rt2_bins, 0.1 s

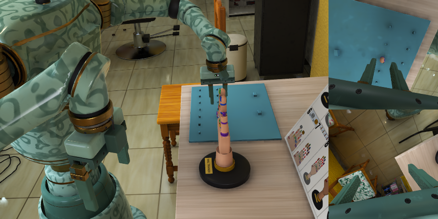R 440 -363 1045, 0 0 -100, 0 100 0, 110. L 481 276 840, 2 -1 -100, -96 -27 -2, 33. Base. Camera 741 -744 1463, -36 77 -52, 93 36 -11

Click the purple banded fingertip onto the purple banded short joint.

0 128 128 128 128 128 128 0 127 132 118 128 128 128 178 128 128 128
